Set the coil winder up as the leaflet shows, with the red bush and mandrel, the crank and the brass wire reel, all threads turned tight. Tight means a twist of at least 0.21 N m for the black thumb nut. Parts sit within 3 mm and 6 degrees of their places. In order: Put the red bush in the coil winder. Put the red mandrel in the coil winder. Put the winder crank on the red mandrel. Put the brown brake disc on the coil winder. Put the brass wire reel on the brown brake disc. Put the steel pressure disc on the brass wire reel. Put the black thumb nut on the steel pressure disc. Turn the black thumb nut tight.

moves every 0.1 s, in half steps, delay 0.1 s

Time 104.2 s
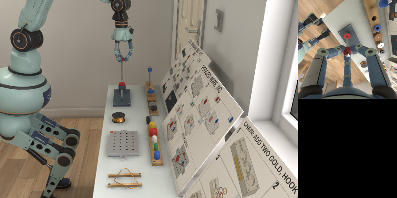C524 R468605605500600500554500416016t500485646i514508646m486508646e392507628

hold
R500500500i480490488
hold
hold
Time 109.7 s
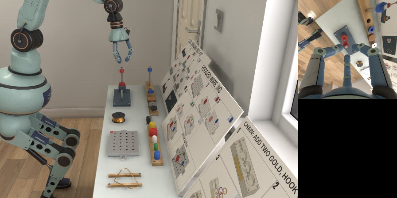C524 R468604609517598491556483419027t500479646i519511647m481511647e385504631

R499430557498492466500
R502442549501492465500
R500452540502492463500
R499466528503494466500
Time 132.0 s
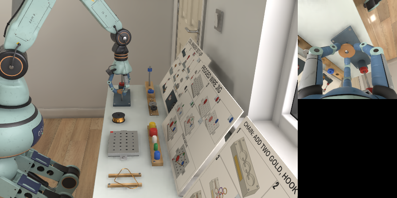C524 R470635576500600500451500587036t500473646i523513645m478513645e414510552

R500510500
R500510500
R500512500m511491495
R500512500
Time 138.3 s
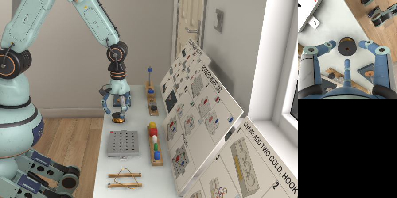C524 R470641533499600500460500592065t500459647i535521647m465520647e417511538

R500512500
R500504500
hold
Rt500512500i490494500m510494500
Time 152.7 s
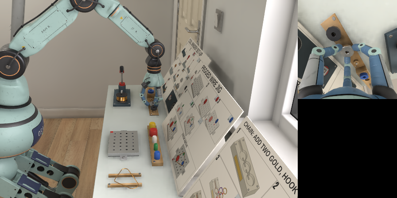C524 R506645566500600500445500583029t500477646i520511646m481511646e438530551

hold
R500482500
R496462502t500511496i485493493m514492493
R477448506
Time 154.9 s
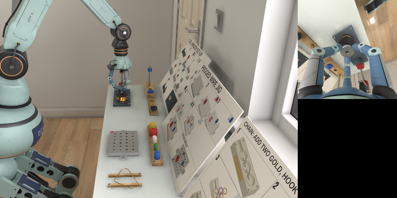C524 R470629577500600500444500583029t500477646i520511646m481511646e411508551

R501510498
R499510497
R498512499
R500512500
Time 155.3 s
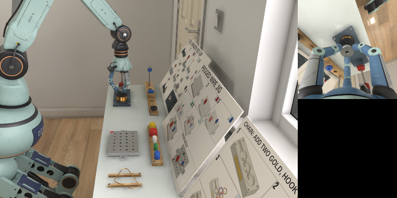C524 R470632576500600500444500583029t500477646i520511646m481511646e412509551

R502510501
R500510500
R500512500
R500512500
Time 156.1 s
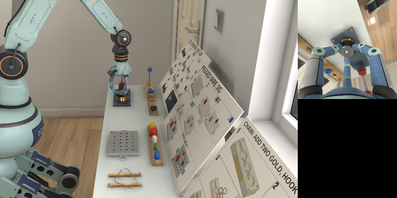C524 R470636576500600500444500583029t500477646i520511646m481511646e415511552

hold
R500500500
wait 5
Rt500508497i491495496m509494496
Rt500502499i498499499m502499499
Rt500498500i501501500m499501500
Rt500496500i503502500m497502500
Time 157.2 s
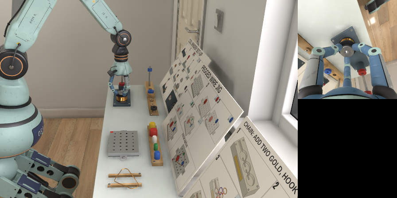C524 R470636576500600500444500583030t500477646i520511646m480511646e415511552

hold
Rm498501500
Rt500500499
Rt500501500m498501500
hold
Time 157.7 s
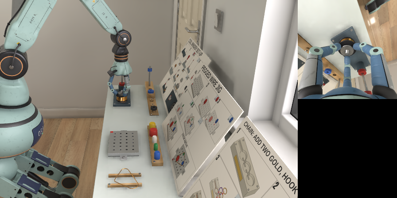C524 R470636576500600500444500583036t500473645i523512646m477513646e415511552

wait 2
R500480500m500500501
R505462496500496500500t500499501i501501501m499501501
R529460481501490498500
R557470463500488500500
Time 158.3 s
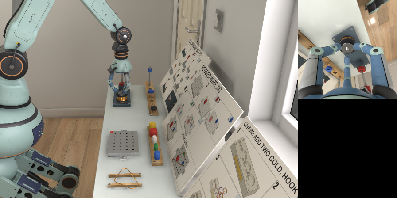C524 R471632576500600500443500582037t500474646i523513646m476514646e413509551

R583484449500486500500
R597496439500486500500
R603500433500486500500
R598502437500486500500
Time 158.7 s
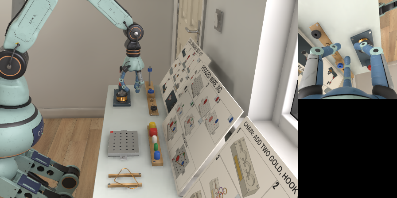C524 R487628566500600500435500576039t500473647i524513647m476514646e419513548

R585508446498486499500
R569516456498486499500
R540526476499490497500
R515532491499494497500
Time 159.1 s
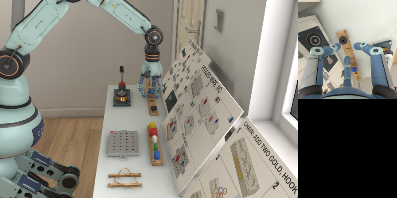C524 R505629553499600500427499569039t500473647i524513647m476514646e431522545

R504522498
hold
R500500500500500500500
hold
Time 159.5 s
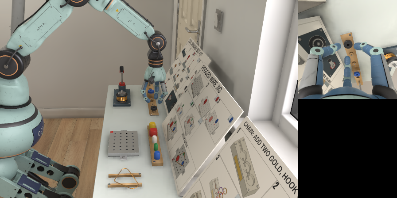C524 R507634552500600500426500567039t500473647i524513647m476514646e434525545

hold
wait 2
R497512501
R497524501500498500500
R497534501
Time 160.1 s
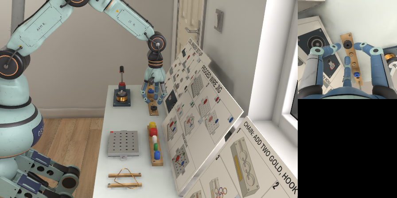C524 R507635552500600500425500567039t500473647i524513647m476514646e434525545

R499538502
R499532502
R500522500
R500512500
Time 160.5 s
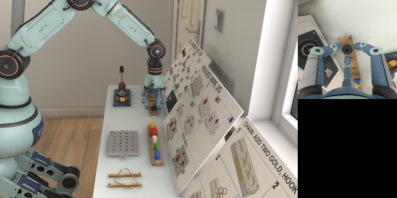C524 R507642552500600500425500566039t500473647i524513647m476514646e437528545

R500504500
hold
Rt500506500i494497500m505497500
Rt500512500i489494500m510494500
Rt500513500i489494500m510494500
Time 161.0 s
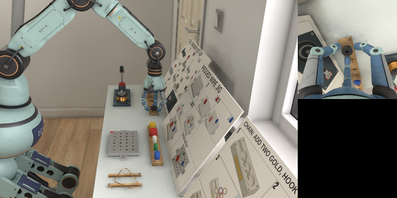C524 R507643552500600500425500566037t500474647i523513647m477514647e438529545

Rt500502499i498499499m503498499
Rt500504497i494497496m505497497
Rt500508494i488493492m510494493
Rt500512494i485491491m514492492
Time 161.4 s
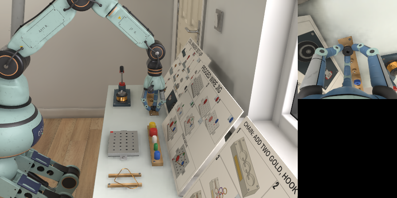C524 R507643552500600500425500566025t500480647i518510647m482510647e437529545

Rt500511495i486492493m513493493
R500500500
hold
Ri487492493
hold
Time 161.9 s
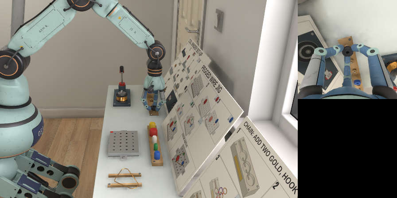C524 R507643552500600500425500566023t500481646i517510646m482510646e438529545

hold
hold
R500480500
R496458502500498500500
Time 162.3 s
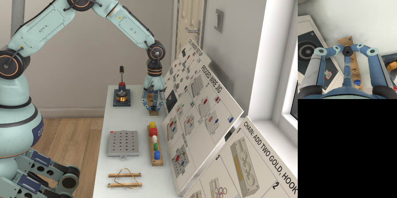C524 R507643552500600500425500566023t500481646i517509646m483510646e438529545

R476444515500490500500
R452444531500478500500
R426454548500460500500
R407464559500444500500
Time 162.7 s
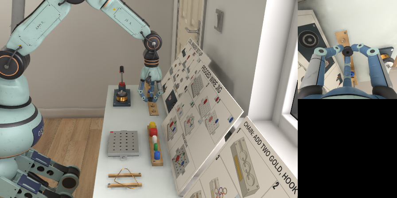C524 R502633556501600500420500560023t500481646i517509646m483510646e430521546

R397468567501434503500t500512495i485491492m514493493
R399472564501432503500
R410480558501432503500
R426490548502436501500
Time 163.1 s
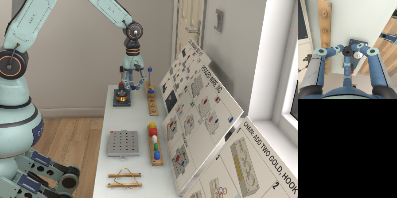C524 R481626569501600500402501517023t500481646i517509646m483510646e415510549

R454510530502452501500
R480526513499470502500
R495522504499486502500
R500508500502496501500
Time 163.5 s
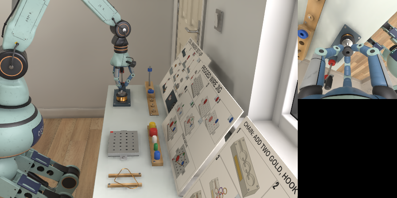C524 R470627576501600500402501481023t500481646i517509646m483510646e410507550

hold
R500500500
hold
hold
hold
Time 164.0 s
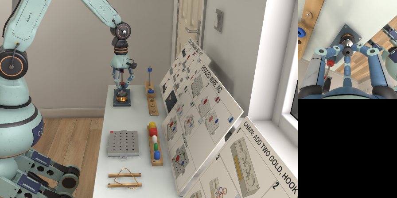C524 R470628577500600501402500479023t500481646i517509646m483510646e410508550

R500502500
R503508499
R503510499
R503510499
R503510499
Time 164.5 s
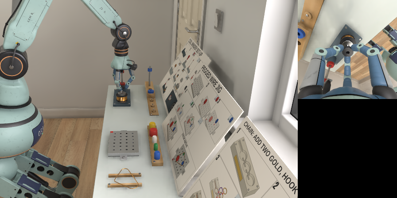C524 R471630577500600501402500479023t500481646i517509646m483510646e411508550

R500512500
R500510500
R500508500
R500508500
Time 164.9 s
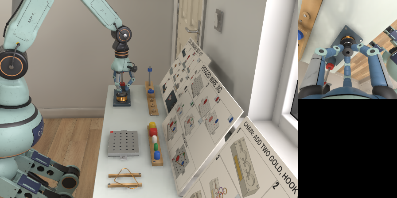C524 R471632576500600500402500479023t500481646i517509646m483510646e413509551

R500506500
R500500500
Rt500511495i485492492m513491493
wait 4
R500500500500534500500
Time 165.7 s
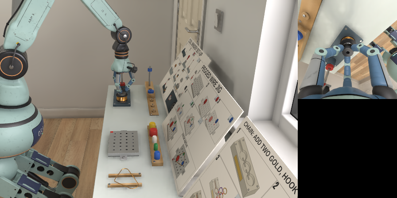C524 R471632576500600500402500479023t500481646i517510646m483510646e413509551

R500500500500570500500
R500500500500590500500
R500500500500602500500
R500500500500608500500
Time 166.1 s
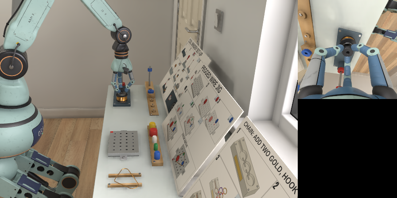C524 R471632576500600501405500531023t500481646i517509646m483510646e413509551

R498500499500610500500
R497502501500608500500
R499502502499608502500
R499500502499608502500
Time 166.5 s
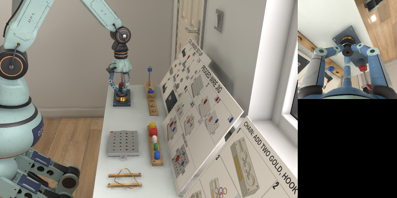C524 R470632576501600500457500590023t500481646i517509646m483510646e413509551

R499500502500610500500
R499500502500610500500
R499500502500608500500
R499502502500608500500
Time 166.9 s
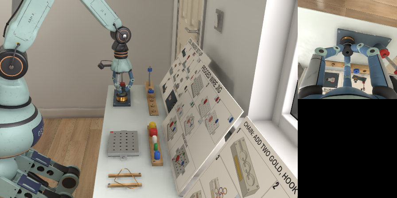C524 R470632576500600500538500593023t500481646i517509646m483510646e413509551

R499500502500608500500
R499500502500610500500
R499500502500606500500
R499500502500598500500
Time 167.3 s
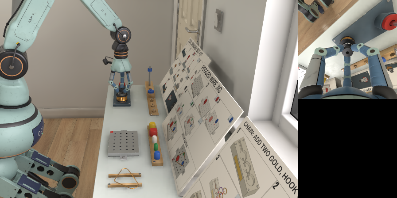C524 R470633576500600499593500536023t500481646i517509646m482510646e413509551

R501502503500580500500t500509496i489495495m510493495
R499500502500550500500t500503499i496498499m504498499
R500500500500512500500t500499500i501500500m499500500
R500502500500468500500t500497500i503501500m498501500
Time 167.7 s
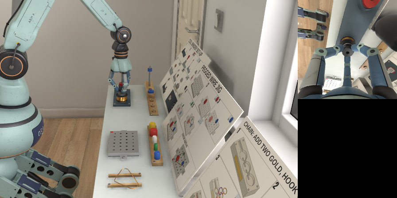C524 R470632577500600499599500489024t500481646i517510646m482511646e413509551

R500502500500434500500t500496500i503501500m497501500
R500500500502410501500m498502500
R502500501502396501500
R502500501502394501500
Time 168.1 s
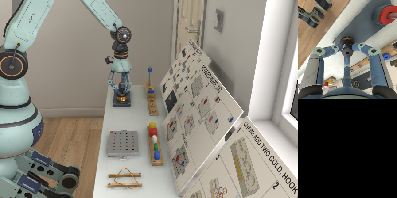C524 R470633577499600500591501541031t500477646i520511646m478512646e413509551

R500500500500390500500t500499500i501501500
R500500500500392500500t500498500i502502500
R500500500500390500500
R500500500502392501500m499501500
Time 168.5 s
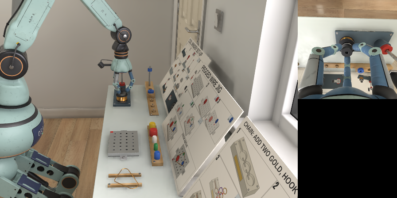C524 R470633577500600500533501594033t500475646i521512646m478512646e413510551

R500500500502390501500
R500500500500394500500
R500500500501394498500
R500500500500392500500
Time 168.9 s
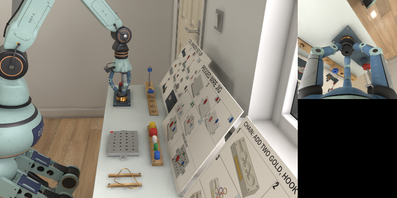C524 R470633577499600500454500589035t500474646i522513646m478513646e413510551

R501500498500392500500
R500500500500390500500
R500500500500394500500t500505500i496498500m504497500
R500500500500404500500t500511500i490495500m509494500
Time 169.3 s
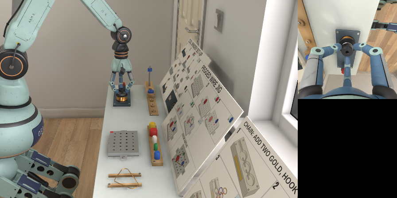C524 R470633577500600500404500527035t500475646i522513646m477513646e413510551

R501500498500420500500t500511500i490494500m510494500
R500500500500450500500t500500499i499499499m501500499
Rt500503496i495495495m506498495
Rt500509494i489491492m512494492
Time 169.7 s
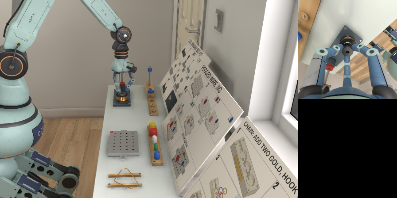C524 R470633577500600499402500480026t500479647i518511647m482510647e413509551

Ri489492493m511495494
R500498500500506500500t500506498i492494496m507497497
R500498500500534500500
R500498500500566500500
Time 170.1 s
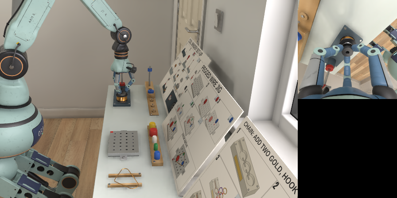C524 R470633577500600499401500484024t500480646i517510646m483509645e413510551

R501498498500590500500
R501498498500602500500t500507497i491494495
R500498500500608500500t500508496i490493494m509495495
R500498500500608500500t500509496i488492494m511494495
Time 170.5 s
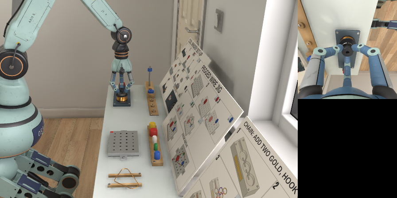C524 R470633577500600500413500550024t500480646i518510646m483510645e414510551

R500498500500610500500t500510495i487492493m511494494
R498498499500608500500
R498498499500608500500
R497498501500610500500
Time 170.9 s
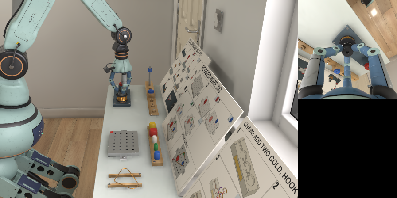C524 R471633576500600500478500597023t500480645i517510645m483509645e414510551

R499498502500608500500
R499498502500608500500
R499498502500608500500
R499498502500610500500
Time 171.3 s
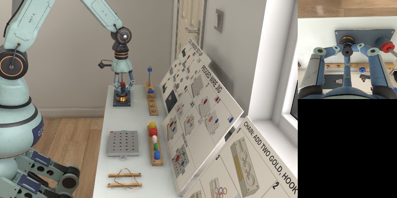C524 R471633576500600500555500584023t500480645i517510645m483509645e414510551

R499498502500610500500
R499498502500606500500
R499498502500596500500t500510496i488491493m511495495
R499498502500580500500t500507497i491493495m509496496
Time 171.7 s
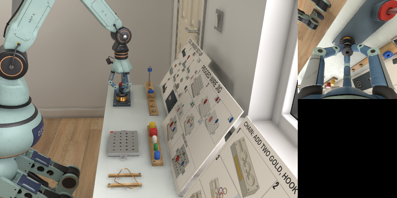C524 R470633576500600500598500519023t500480645i517510645m483509645e414510551

R499498502500548500500t500502499i497498499m503499499
R501498503500510500500t500499500i501501500m499500500
R501498503500468500500t500497500i502501500m498501500
R501498503500434500500t500498500
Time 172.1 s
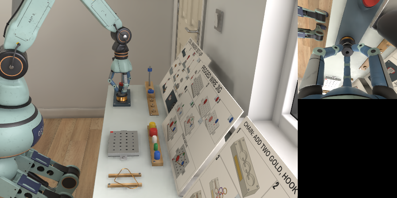C524 R470633576500600500600500494026t500478645i518511646m481509645e414510551

R499498502502410501500
R500500500502398501500
R500500500500392500500
R500500500500392500500
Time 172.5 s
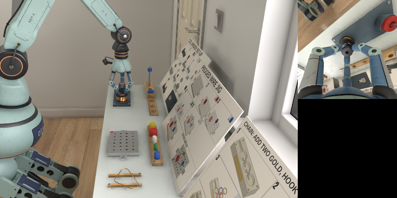C524 R470633576500600500581500558029t500477645i519511645m480510645e413510551

R500500500500392500500
R500500500500392500500
R500500500500390500500i501501500
R500500500500392500500
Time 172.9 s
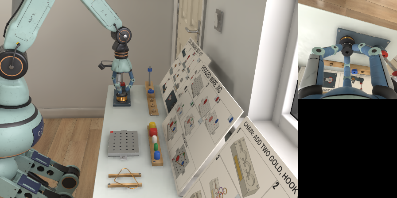C524 R470633576500600500514500599029t500477645i519511645m480510645e413510551

R500500500500392500500
R500500500500394500500m499500500
R500500500500392500500t500499501i501500501m498501501
R500500500500392500500t500498501m498502501
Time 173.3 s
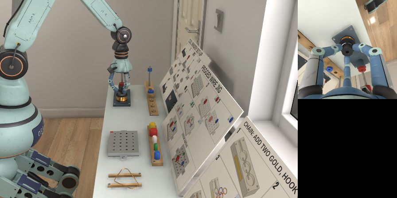C524 R470633576500600500437500578030t500477645i520512646m480510645e413510551

R500500500502392501500i502501501
R500500500502394501500t500505501i496498501m504499501
R500500500500404500500t500503500i499499500m501500500
R500500500500418500500t500505498i492496497m507496498
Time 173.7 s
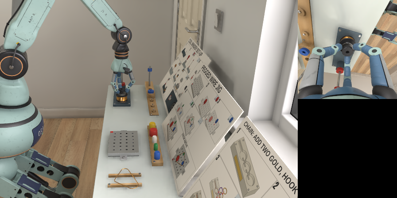C524 R470633576499600500400499509030t500478647i520512647m480511647e414510551

R500500500500452500500t500506500i495497500m504497500
R500500500t500500501i501500500
R500500500501498498500t500503499i496496498m504498498
Rt500508495i489492493m511495494
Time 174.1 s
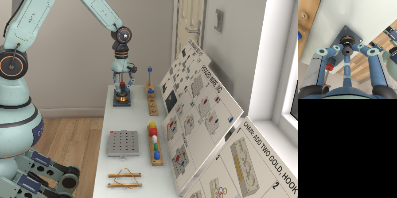C524 R470633576500600500402500480026t500479647i518512647m482510647e413510551

R500502500500500500500t500511494i486490492m513494492
R500500500500506500500t500508496i490492495m510495495
R500498500500534500500
R500498500500566500500m509495496
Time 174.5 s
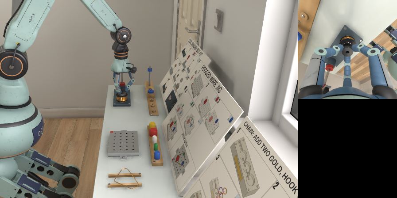C524 R470633576500600500401500484023t500480646i517511646m483510645e413510551

R500500500500590500500
R500500500500602500500i489493495
R500498500499608502500t500510496i487492494m510493495
R500500500499610502500t500511495i486492493m512492494
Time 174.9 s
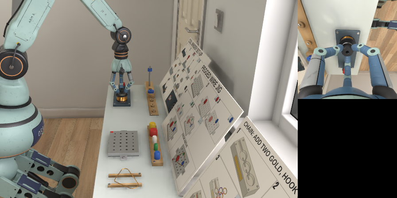C524 R470633577500600500414500550023t500480646i518510646m484510645e413510551

R500500500500608500500t500512495i485491492m513491493
R500498500500610500500
R500500500500608500500m512492493
R498500499500610500500
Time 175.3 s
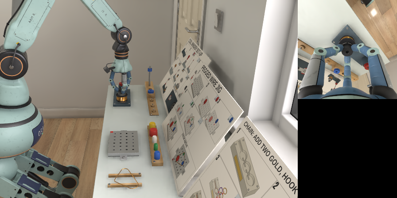C524 R470633577500600500477500597023t500480646i517510646m484510645e414510551

R498498499500610500500
R500500500500608500500
R500500500500610500500
R499498502500608500500
